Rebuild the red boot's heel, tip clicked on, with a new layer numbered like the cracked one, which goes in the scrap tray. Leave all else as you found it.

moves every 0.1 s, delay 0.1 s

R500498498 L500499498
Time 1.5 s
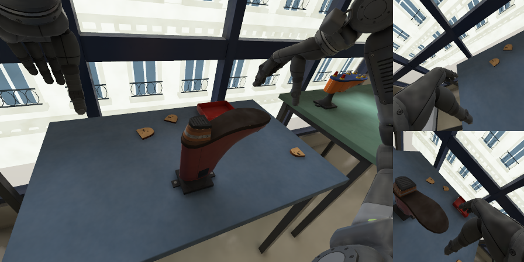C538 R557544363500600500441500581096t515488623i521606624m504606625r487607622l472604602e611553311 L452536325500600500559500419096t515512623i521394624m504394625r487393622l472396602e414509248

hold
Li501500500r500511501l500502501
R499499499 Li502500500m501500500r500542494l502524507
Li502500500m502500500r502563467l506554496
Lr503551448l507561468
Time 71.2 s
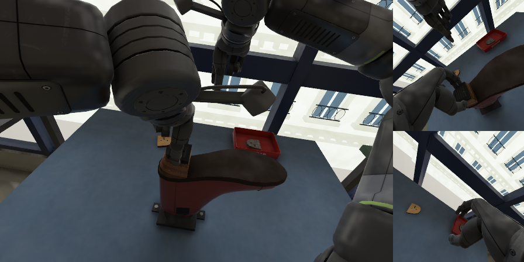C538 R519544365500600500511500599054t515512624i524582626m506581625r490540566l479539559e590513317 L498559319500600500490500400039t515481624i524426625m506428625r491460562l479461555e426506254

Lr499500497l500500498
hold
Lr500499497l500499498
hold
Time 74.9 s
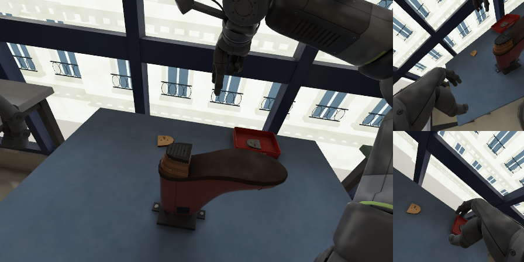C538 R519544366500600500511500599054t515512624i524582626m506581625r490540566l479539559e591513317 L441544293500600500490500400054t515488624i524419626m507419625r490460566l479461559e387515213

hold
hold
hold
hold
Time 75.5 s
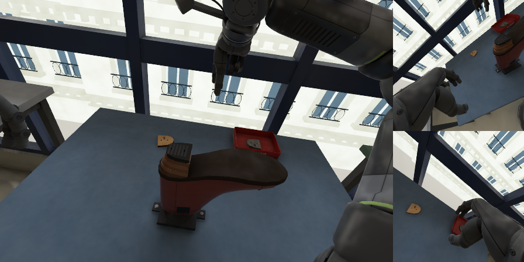C538 R519544366500600500511500599054t515512624i524582626m506581625r490540566l479539559e591513317 L442544293500600500490500400054t515488624i524419626m507419625r490460566l479461559e387515213

done
